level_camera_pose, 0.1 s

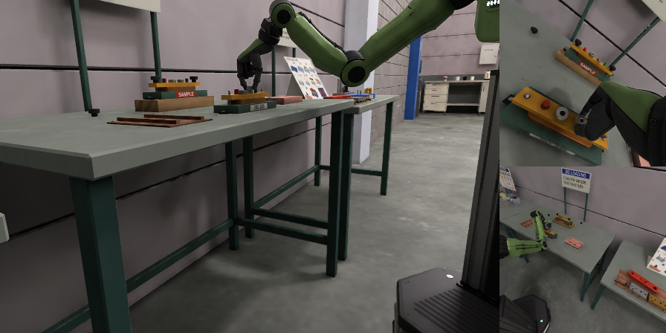R 1 12 1077, 1 100 0, -82 1 57, 7, tips 16 31 124, 15 62 125, 7 45 63, -10 43 56. Base. Camera 944, -1 24 97, 100 2 0
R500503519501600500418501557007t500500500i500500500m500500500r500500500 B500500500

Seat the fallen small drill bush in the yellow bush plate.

R500503519501600500418501557000t501514496i502487496
